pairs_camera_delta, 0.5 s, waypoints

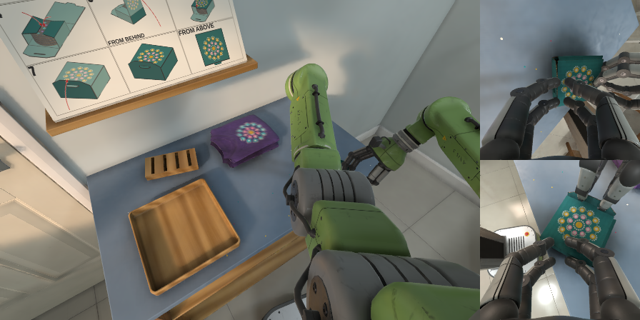R 334 48 666, -57 59 57, -17 -76 62, 15, tips 18 -16 146, 18 16 146, -18 15 147, -18 -16 146. L 232 -1 677, 31 69 66, 88 5 -48, 5, tips 19 14 146, 18 -7 144, -18 -7 144, -18 14 147. Base. Camera 1399, -2 -63 -77

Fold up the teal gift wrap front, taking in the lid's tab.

R: position x=-2 y=+1 z=+1 rotation rx=-0.2 ry=-0.2 rz=-0.2 grip=+2 thumb thumb_x=+0 thumb_y=+0 thumb_z=+0 index index_x=+0 index_y=+1 index_z=+1 middle middle_x=+0 middle_y=+5 middle_z=+1 ring ring_x=+0 ring_y=+0 ring_z=+0 | L: position x=+12 y=+5 z=-3 rotation rx=-0.6 ry=+0.9 rz=-0.8 grip=+10 thumb thumb_x=+0 thumb_y=+0 thumb_z=+0 index index_x=+0 index_y=-10 index_z=+3 middle middle_x=+0 middle_y=-10 middle_z=+4 ring ring_x=+0 ring_y=+0 ring_z=+0 | base forward=+0 left=+0 turn_left=+0.0
